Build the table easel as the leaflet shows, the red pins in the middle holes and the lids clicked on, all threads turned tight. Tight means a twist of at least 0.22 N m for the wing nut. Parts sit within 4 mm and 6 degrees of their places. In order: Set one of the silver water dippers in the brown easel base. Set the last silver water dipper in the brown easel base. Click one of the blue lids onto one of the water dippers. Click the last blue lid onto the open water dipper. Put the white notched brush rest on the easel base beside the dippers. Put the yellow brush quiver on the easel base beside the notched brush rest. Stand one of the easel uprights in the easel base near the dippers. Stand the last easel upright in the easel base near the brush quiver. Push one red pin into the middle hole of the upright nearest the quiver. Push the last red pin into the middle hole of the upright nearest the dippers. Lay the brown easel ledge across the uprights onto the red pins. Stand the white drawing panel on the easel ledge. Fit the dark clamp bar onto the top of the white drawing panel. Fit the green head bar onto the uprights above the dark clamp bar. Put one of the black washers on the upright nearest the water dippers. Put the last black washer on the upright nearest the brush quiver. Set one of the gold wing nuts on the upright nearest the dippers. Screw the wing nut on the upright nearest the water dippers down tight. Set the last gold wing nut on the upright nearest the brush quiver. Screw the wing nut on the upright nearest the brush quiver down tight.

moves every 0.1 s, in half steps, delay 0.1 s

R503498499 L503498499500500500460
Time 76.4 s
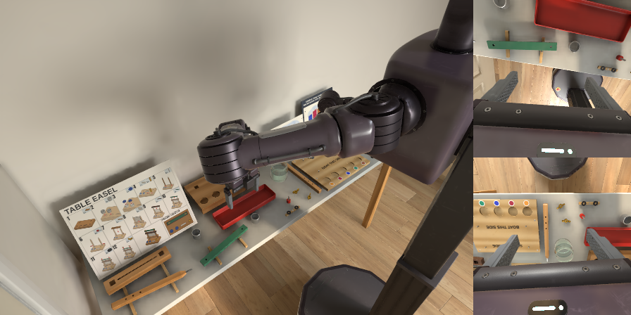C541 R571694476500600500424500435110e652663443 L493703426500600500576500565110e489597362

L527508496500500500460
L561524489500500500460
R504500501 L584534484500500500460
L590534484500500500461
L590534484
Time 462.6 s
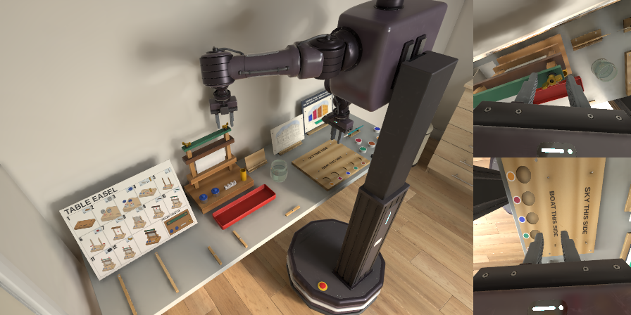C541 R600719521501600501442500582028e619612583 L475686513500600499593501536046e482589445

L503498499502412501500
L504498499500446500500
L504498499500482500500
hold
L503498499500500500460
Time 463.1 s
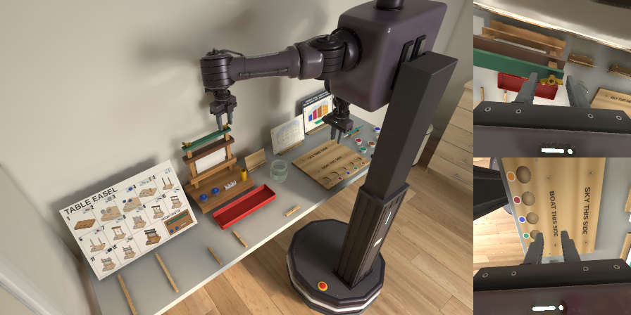C541 R600719521501600501442500582028e619613583 L475686513500600500570500571046e482590445

L503498499500500500460
L503498499500500500460
hold
L504498499500500500464
hold
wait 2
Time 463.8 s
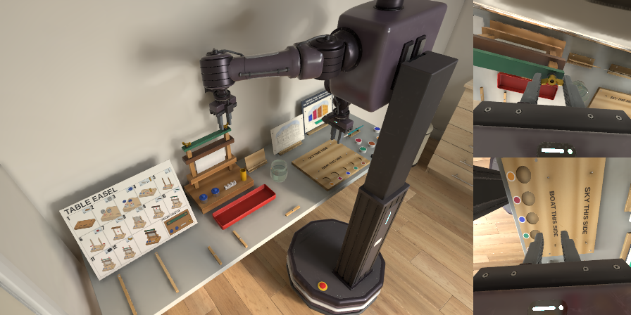C541 R600719521501600501442500582028e619613583 L475686513500600500570500571035e482590445

hold
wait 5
L503498499500544500500
L503498499500588500500
L503498499500602500500e497490508
L503498499499602502500
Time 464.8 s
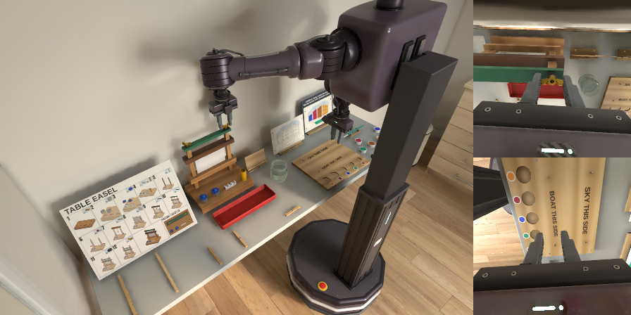C541 R600719521501600501442500582028e619613583 L475686513500600500593500536035e482589445

L504498499499602502500
L503498499499602502500
L502498501499602502500e500488513
L502498501499596502511
L503498499499560502500
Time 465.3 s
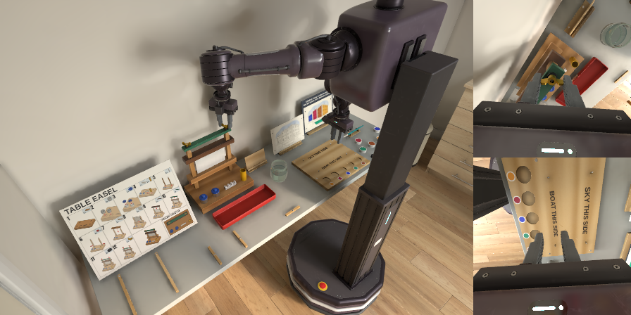C541 R600719521501600501442500582028e619612583 L475686513500600500582500443035e482586446

L503498499499520502500
hold
L503498499500498500500
L503498499500484500500
L503498499500466500500
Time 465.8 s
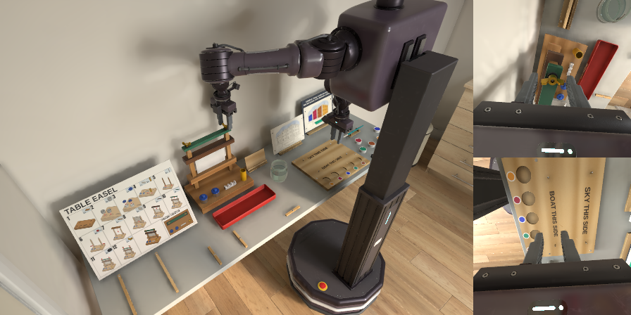C541 R600719521501600501442500582028e619612583 L475686513500600500573500431046e482586446

L504498499500446500500
L504498499499430502500
L502498501501426503500
Re498498499 L503498499502426501500e499502504
L503498499500424500500
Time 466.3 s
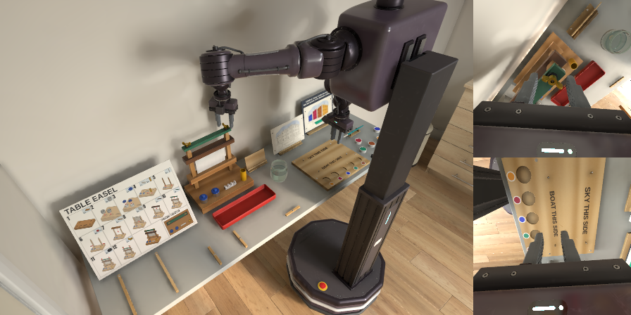C541 R600719521501600501442500582028e619612583 L475686513499600500597501476046e482588445

L504498499500426500460
L504498499500438500460
L503498499500456500460
L503498499500476500500
L503498499502500501465
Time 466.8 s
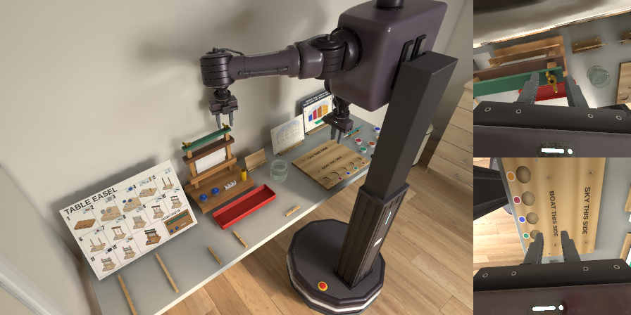C541 R600719521501600501442500582028e619612583 L475686513500600499593501536034e482589445

L504498499500544500500
L504498499500582500500e497490508
L502498501500600500500
L502498501500602500500
L503498499500602500500
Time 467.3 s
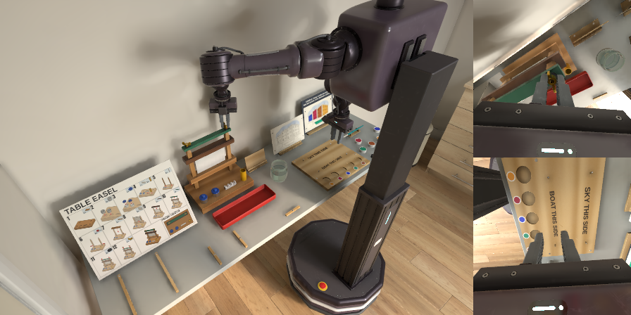C541 R600719521501600501442500582028e619612583 L475686513500600500599500488013e482588445

L503498499499602502500e501490511
L503498499499602502500
L503498499499596502533
L503498499499560502500
hold
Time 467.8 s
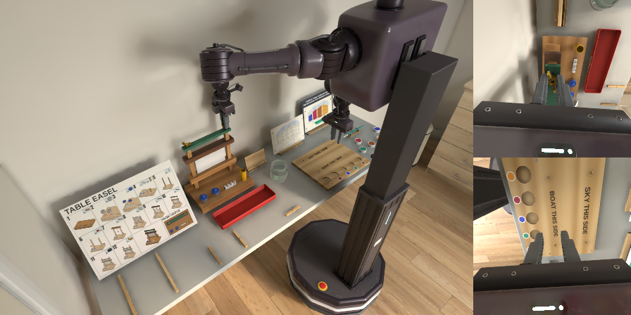C541 R600719521501600501442500582028e619612583 L475686513500600500547500412013e482586446

hold
L503498499500500500500
hold
L504498499
hold
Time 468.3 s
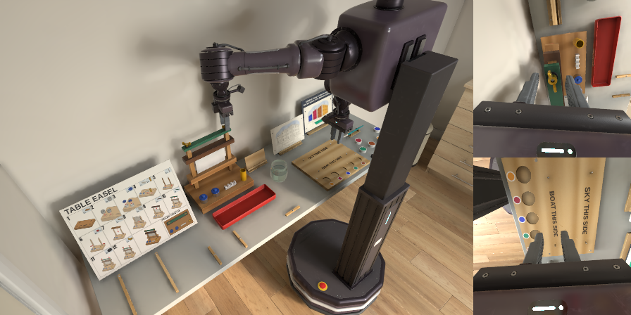C541 R600719521501600501442500582028e619612583 L475686513500600500539500408046e482586446

L504498499499498502500
L503498499499484502500
L503498499500466500500
L503498499500438500500e499500504
L502498501500416500500
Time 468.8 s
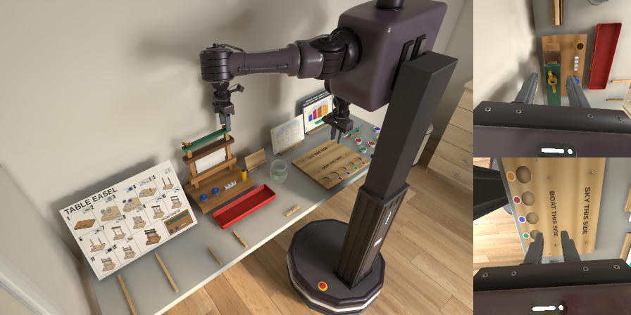C541 R600719521501600501442500582028e619612583 L475686513500600500551500414046e482586446

L504498501502408501500
L504498499502406501500
L503496499500406500500e499502504
L503498499500404500500
L504498501500404500500
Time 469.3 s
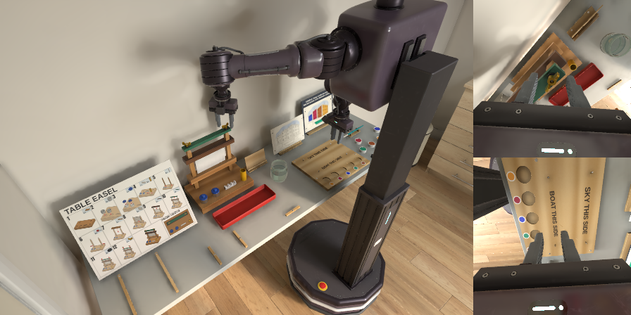C541 R600719521501600501442500582028e619612583 L475686513500600500598500482046e482588445

L503498499500406500500
L503498499502406501500
L503498499502412501500e499504502
L505498498500446500500
L504496499500482500500
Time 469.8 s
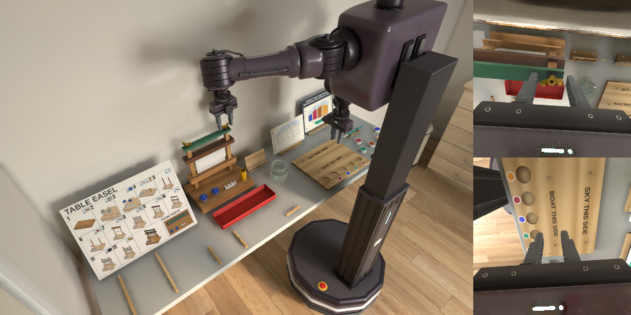C541 R600719521501600501442500582028e619612583 L475686513499600500576500565046e482590444

hold
L502498501500500500460
L502498501500500500460
L504498499500500500460
hold
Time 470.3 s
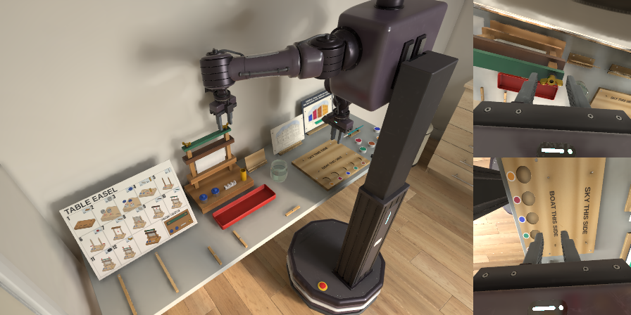C541 R600719521501600501442500582028e619612583 L475686513500600500570500571045e482590445

L503498499500500500461
hold
L503498499500508500500
L504498499499544502500
L504498499499582502500
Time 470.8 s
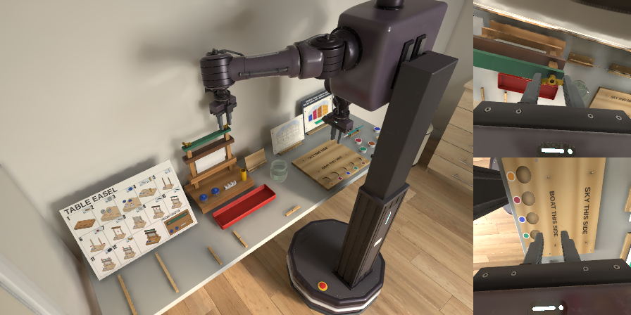C541 R600719521501600501442500582028e619612583 L475686513500600500572500570035e482590445

L503498499500600500500e497492508
L503498499500602500500
L503498499499602502500
L503498499499602502500e499488508
L503498499499602502500
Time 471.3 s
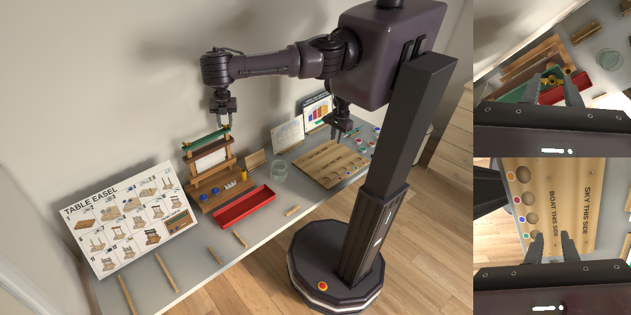C541 R600719521501600501442500582028e619612583 L475686513500600500599500488035e482588445

L502498501499596502511
L502498501499560502500
L503498499499520502500
hold
hold
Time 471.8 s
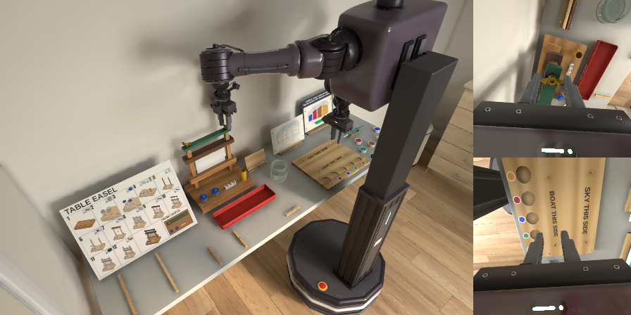C541 R600719521501600501442500582028e619612583 L475686513500600500571500430042e482586446

hold
L503498499500498500500
L503498499500484500500
L503498499500466500500
L503498499500446500500
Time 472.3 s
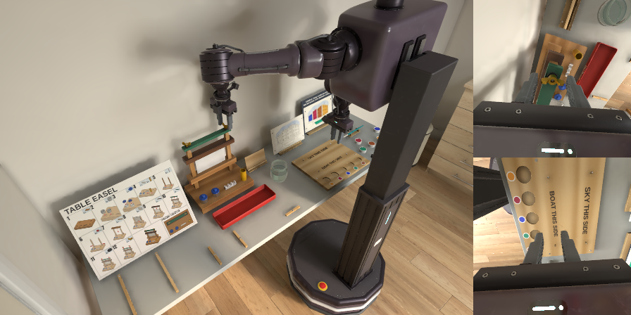C541 R600719521501600501442500582028e619612583 L475686513500600500577500436046e482587446

L504498501502432501500
Re498498499 L504498501502426501500e501502504
L504498499500424500500
L503498499500424500500
L503498499500426500460
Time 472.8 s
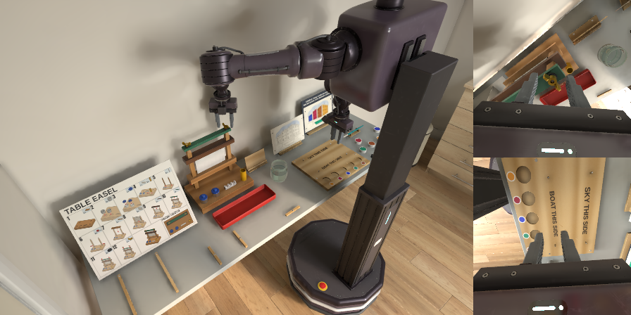C541 R600719521501600501442500582028e618612583 L475686513500600500600500497046e482588445

L503498499500440500460
L504498499500456500460
L504498499500476500500
L503498499500492500470
L503498499
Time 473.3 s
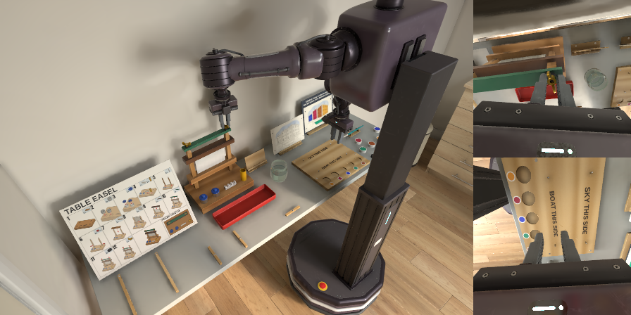C541 R600719521501600501442500582028e618612583 L475686513500600500592500539013e482590445

hold
hold
L504498499499544502500e499490508
L504498499499588502500
L503498499500602500500
L503498499500602500500
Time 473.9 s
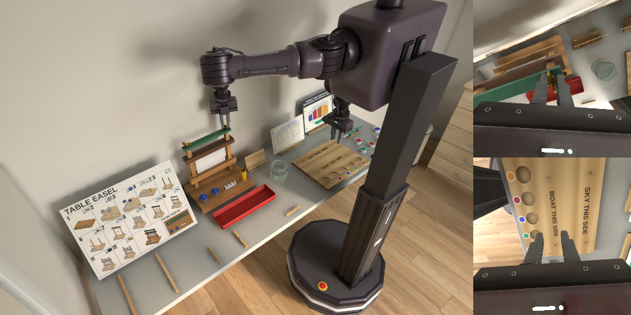C541 R600719521501600501442500582028e618612583 L475686513500600500600500507013e482588445

L503498499499602502500e499488508
L503498499499602502500
L502498501499604502500
L502498501499596502533
L502498501499558502500
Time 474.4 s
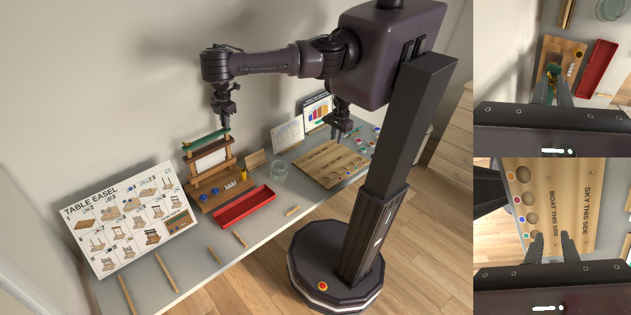C541 R600719521501600501442500582028e618612583 L475686513500600500561500421013e482586446

L503498499500520500500
L503498499
hold
hold
L504498499499498502500
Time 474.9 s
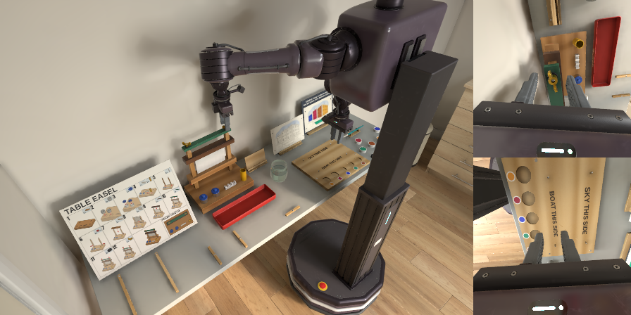C541 R600719521501600501442500582028e618612583 L475686513500600500539500408046e482586446

L503498499499484502500
L503498499500464500500
L503498499500438500500e500500506
L503498499502418501500
L504498499502408501500
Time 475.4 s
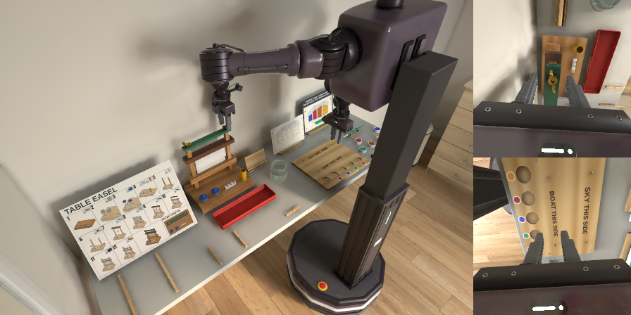C541 R600719521501600501442500582028e618612583 L475686513500600500569500427046e482586446

L504498499500404500500
L503498499500404500500e501504504
L503498499500406500500
L504498501500406500500
L504498499500406500500
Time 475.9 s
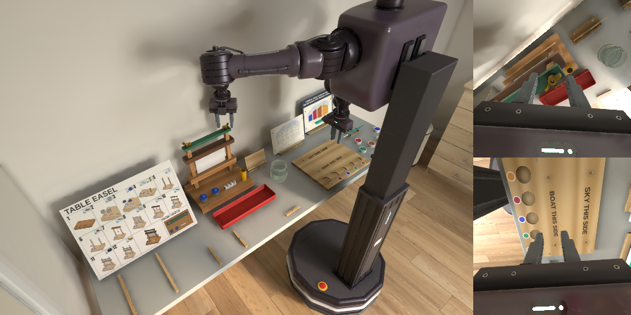C541 R600719521501600501442500582028e618612583 L475686513500600500600500509046e482589445

L503498499502406501500
L503498499502412501500e499502502
L503498497500446500500
L504496501500482500500
hold
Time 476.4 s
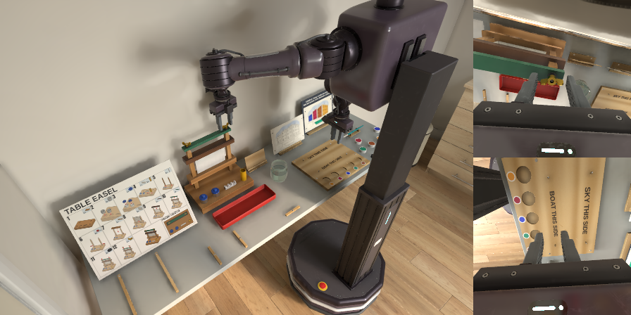C541 R600719521501600501442500582028e618612583 L475686513500600500571500570046e482590445

L503498499500500500460
L503498499500500500460
L503498499500500500460
L504498499500500500460
L504498499500500500490
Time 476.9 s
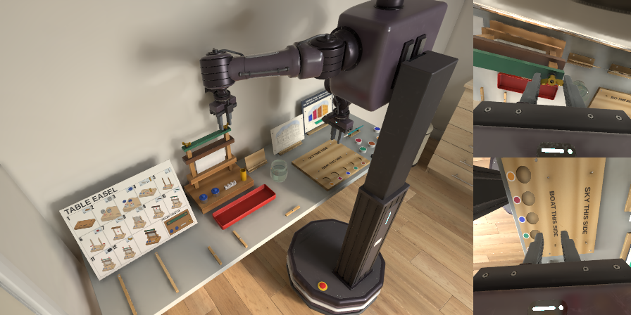C541 R600719521501600501442500582028e618612583 L475686513500600500570500571035e482590445

L504498499499500502490
L503498499499508502490
L503498499500544500500
L503498499500582500500
L503498499500598500500
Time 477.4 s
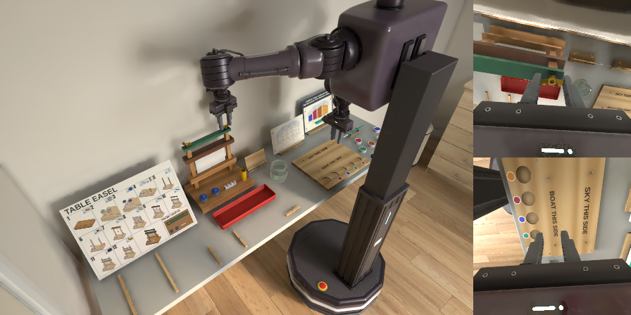C541 R600719521501600501442500582028e618612583 L475686513500600500585500553035e482589445

L503498499499602502500e497490508
L503498499499604502500
L503498499499602502500
L503498499499602502500
L502498501499596502511e500488513
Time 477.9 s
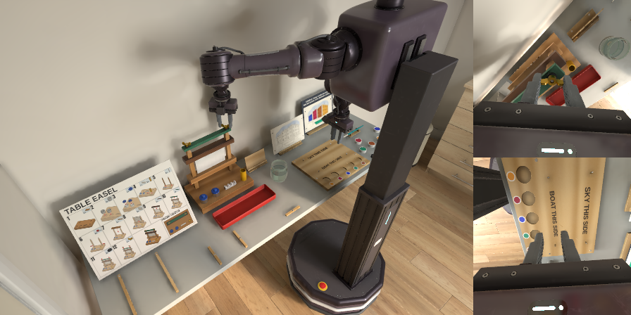C541 R600719521501600501442500582028e618612583 L475686513500600500592500460035e482588445

L502498501499560502500
hold
hold
hold
hold
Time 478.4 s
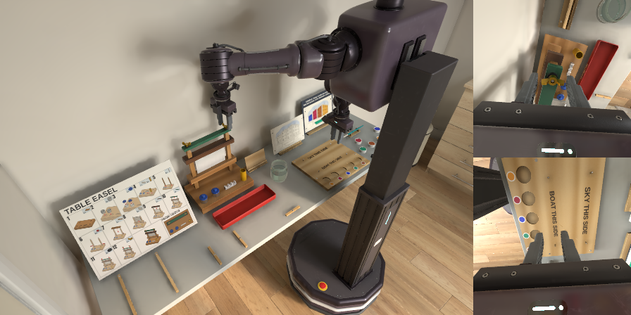C541 R600719521501600501442500582028e618612583 L475686513500600500571500430046e482586446

L504498499500498500500
L503498499500484500500
L503498499500466500500
L503498499500446500500
L503498499500432500500
L504498499500426500500
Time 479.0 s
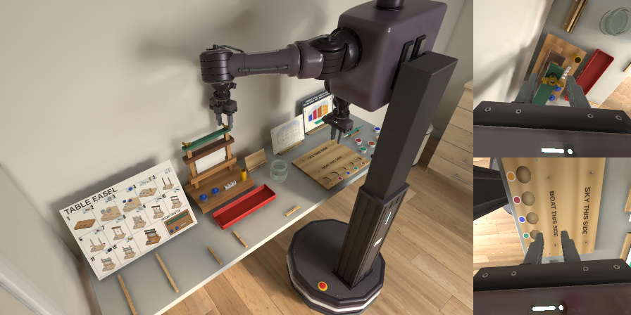C541 R600719521501600501442500582028e618612583 L475686513500600500586500449046e482587446

L504498499499424502500e500504506
L503498499499424502500
L503498499502428501460
L503498499502440501460
L504498499500456500460
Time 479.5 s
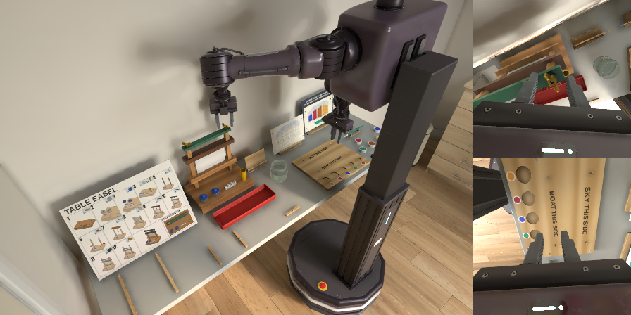C541 R600719521501600501442500582028e618612583 L475686513499600500598501518046e482589445

L504498499500476500500
L504498499500498500500
L503498499500542500462e497492508
L503498499500584500500
L504498499500600500500
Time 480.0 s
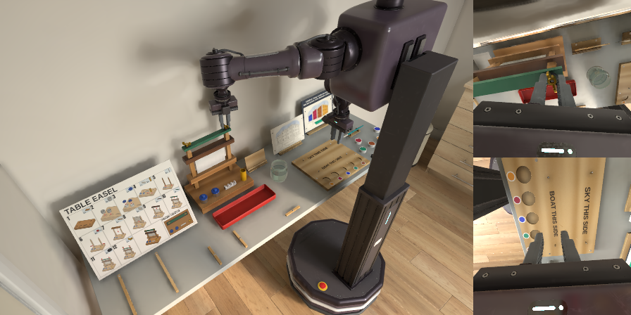C541 R600719521501600501442500582028e618612583 L475686513500600500597500526014e482589445

L504498499500602500500
L503498499500602500500e501488511
Re506502502 L503498499499604502500
L502498501499604502500
L503498499499594502533e501490515
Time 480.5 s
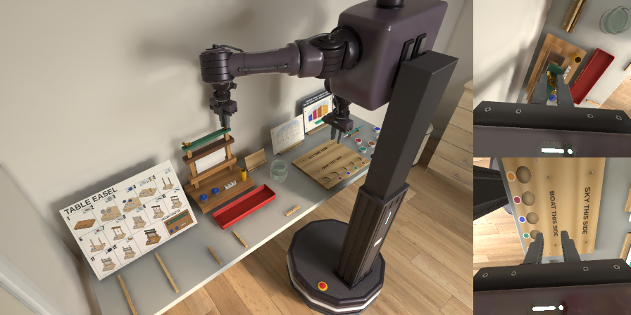C541 R600719521501600501442500582028e619612583 L475686513500600500576500434013e482587445

L503498499499558502500
hold
L502498501500504500500
hold
hold
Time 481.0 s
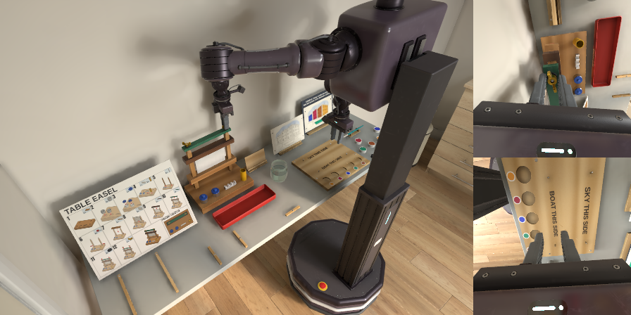C541 R600719521501600501442500582028e619613583 L475686513500600500538500408033e482585446

hold
hold
L504498499499496502500
L504498499500482500500
L503498499500466500500
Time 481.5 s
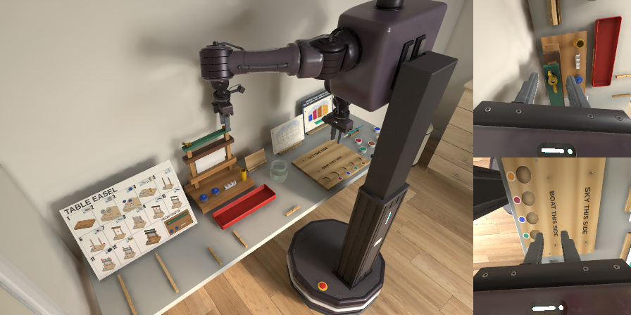C541 R600719521501600501442500582028e619613583 L475686513499600500541500409046e482585446

L503498497500440500500
L503498499500416500500
L503498499500406500500
L503498499502406501500
L504498499502406501500e497504501
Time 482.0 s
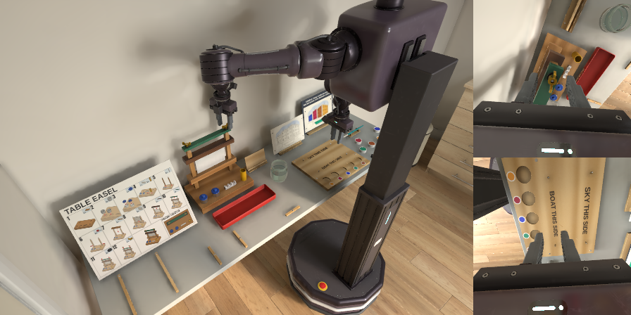C541 R600719521501600501442500582028e619613583 L475686513500600500590500457046e482588445

L504498499500406500500
L502498501500406500500
L503500499500406500500
L503498499500404500500
L504498499500412500500e498500506
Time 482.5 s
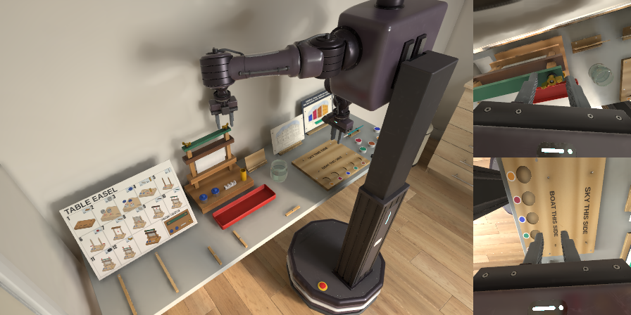C541 R600719521501600501442500582028e619612583 L475686513500600500590500544046e482590445

L504498499500446500500
hold
L503496499
L503498499500500500460
L503498499500500500460
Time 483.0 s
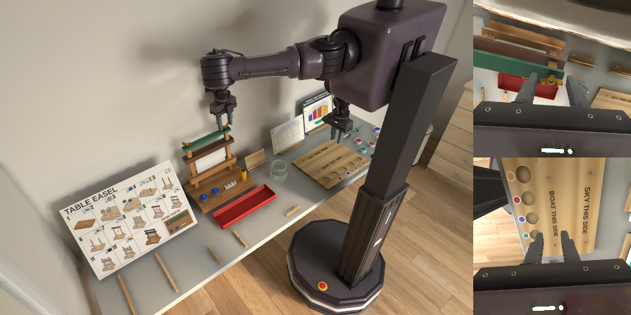C541 R600719521501600501442500582028e619613583 L475686513500600500571500571046e482590445

L504498499500500500460
hold
hold
L503498499
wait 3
L504498499502500501490
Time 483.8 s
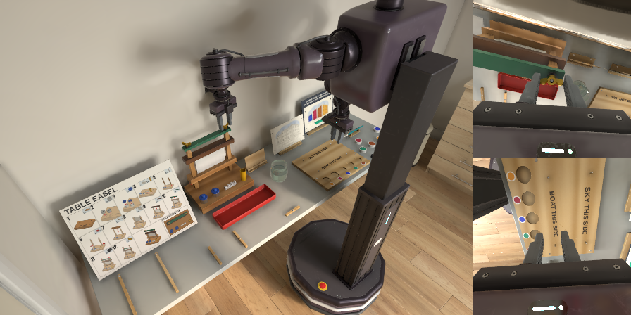C541 R600719521501600501442500582028e619613583 L475686513500600500570500571035e482590445

L504498501502500501490
L504498501500500500490
hold
hold
hold
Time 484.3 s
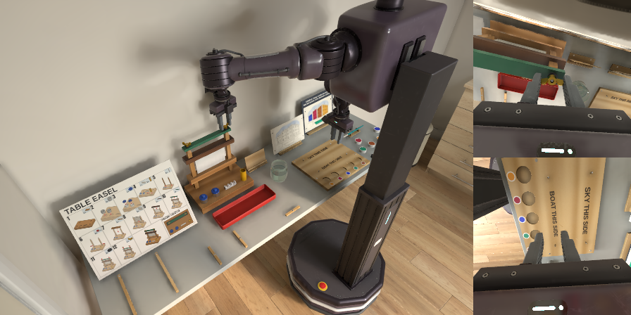C541 R600719521501600501442500582028e619613583 L475686513500600500570500571035e482590445

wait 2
L504498499500544500500
L504498499500588500500
L504498499500600500500
L504498499500602500500e499492508
L504498499499602502500
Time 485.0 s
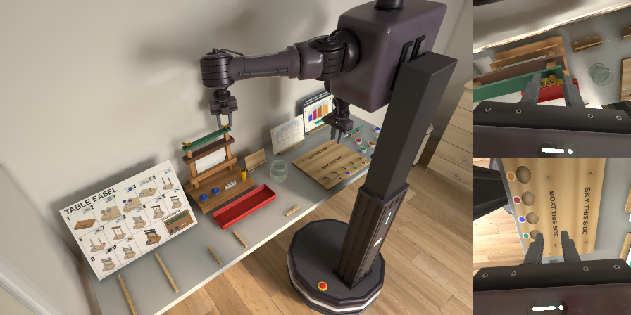C541 R600719521501600501442500582028e619613583 L475686513500600500600500507035e482589445

L504498499499602502500
L502498501497602501500e498490512
L502498501499596502511
L502498501500560500500
hold
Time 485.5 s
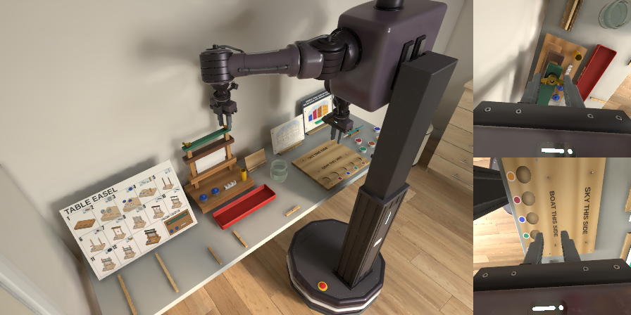C541 R600719521501600501442500582028e619613583 L475686513500600500574500432035e482587446

hold
L504498499499500502500
hold
L503498497500498500500
L503498497500484500500
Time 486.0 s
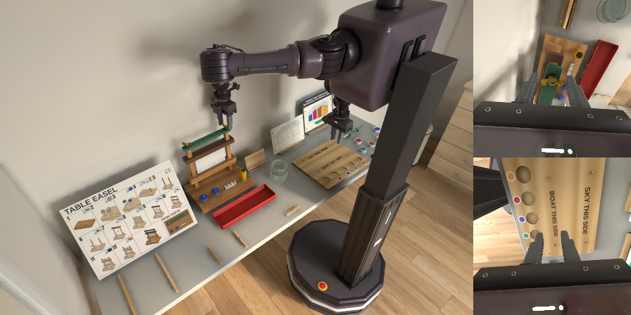C541 R600719521501600501442500582028e619613583 L475686513500600500571500430046e482587446

L503498499502466501500
L503498499502446501500
L503498499500432500500e499502504
L504498501500426500500
L504498501500424500500
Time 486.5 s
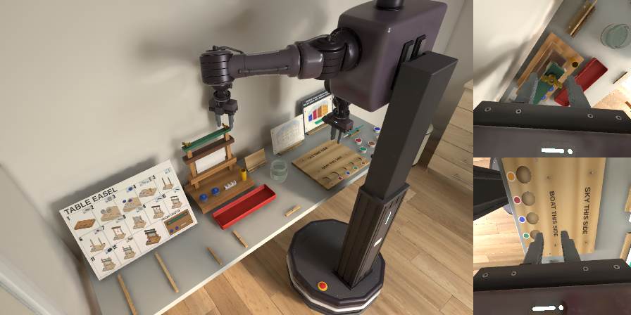C541 R600719521501600501442500582028e619613583 L475686513500600500597500476046e482588445

L503498499500424500500
L503498499500426500460
L503498499500440500460e497500508
L503498499500456500460
L504496499502476501460
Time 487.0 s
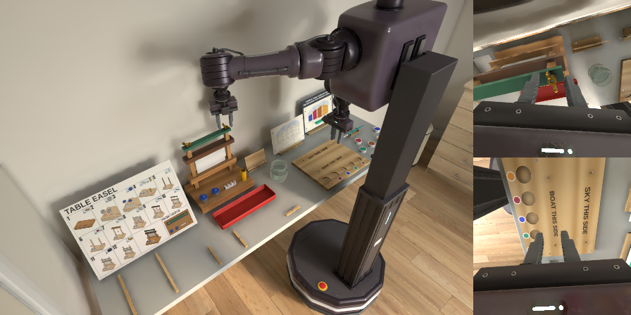C541 R600719521501600501442500582028e619613583 L475686513500600500595500532033e482589445

L504498499500500500500
L504498499500544500500
L504498499500582500500
L504498499499600502500
L504498499499602502500e501488511
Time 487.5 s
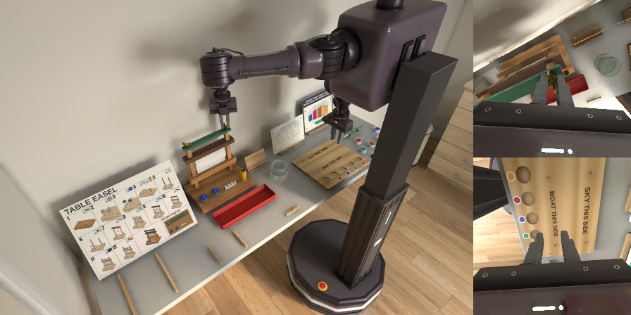C541 R600719521501600501442500582028e619613583 L475686513500600500599500488013e482589445

L503498499500602500500
L502498501498602499500
L503498499499604502500
L503498499499596502533e501490511
L503498499499558502500
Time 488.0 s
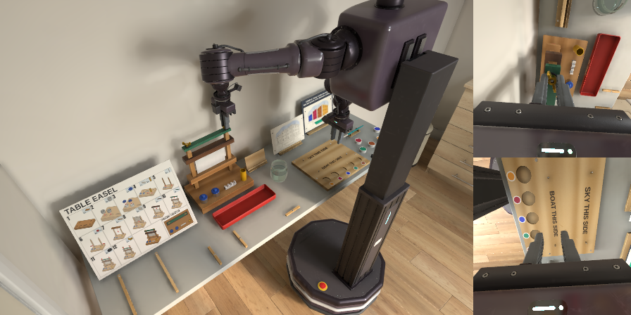C541 R600719521501600501442500582028e619613583 L475686513500600500547500412013e482586446

L503498499499520502500
hold
L504498499500500500500
hold
L504498501500496500500
